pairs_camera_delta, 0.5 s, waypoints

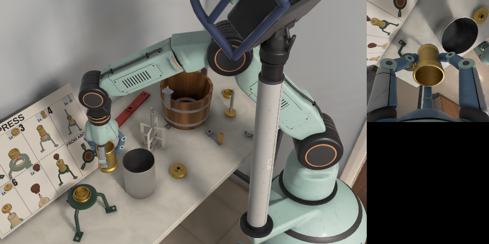R -224 94 1281, -1 69 72, 89 34 -31, 45, tips 0 -30 146, 28 16 146, -26 15 147. Base. Camera 1205, 2 -70 -72

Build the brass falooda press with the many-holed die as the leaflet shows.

position x=-68 y=+60 z=-35 rotation rx=+0.2 ry=-14.2 rz=-14.5 grip=-15 thumb thumb_x=+0 thumb_y=+19 thumb_z=-7 index index_x=-25 index_y=-14 index_z=-12 middle middle_x=+24 middle_y=-14 middle_z=-12 | base forward=+0 left=+0 turn_left=+0.0
